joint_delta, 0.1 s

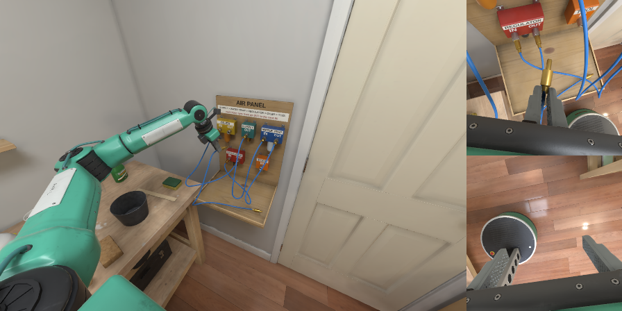R joints 6 137 -17 129 126 -58 18, 370 -443 306, 0 0 -100, 0 -100 0, 110. L joints 84 61 -68 94 85 -81 8, 678 378 313, 39 -18 -90, -41 -91 0, 9. Torso joints 714. Base. Head 26 32. Camera 135 39 668, 77 37 -53, 43 -90 0

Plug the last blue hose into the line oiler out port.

R501500500500501499500500 L530474501481462466597492 B500500500
